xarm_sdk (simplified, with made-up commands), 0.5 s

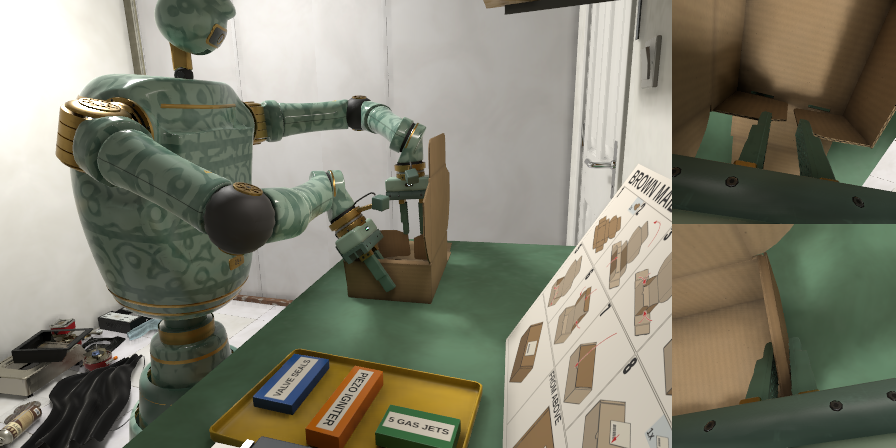R 492 -26 36, 56 -3 -83, -2 -100 2, 13. L 502 212 79, 5 0 -100, -100 2 -5, 27. Base. Camera 676 -833 349, -32 92 -23, 95 32 -6
right.set_servo_cartesian([491.9, -26.1, 35.9, 178.4, -34.0, -0.4])
right.set_gripper_position(98)
left.set_servo_cartesian([501.5, 212.2, 79.2, -177.1, 0.0, -91.2])
left.set_gripper_position(212)
base.move(0.0, 0.0, 0.0)

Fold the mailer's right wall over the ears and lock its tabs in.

right.set_servo_cartesian([493.7, -26.6, 28.7, 176.9, -33.4, 0.2])
right.set_gripper_position(60)
left.set_servo_cartesian([501.6, 212.9, 71.9, -177.9, 0.0, -91.2])
left.set_gripper_position(226)
base.move(-0.2, -0.1, 0.0)
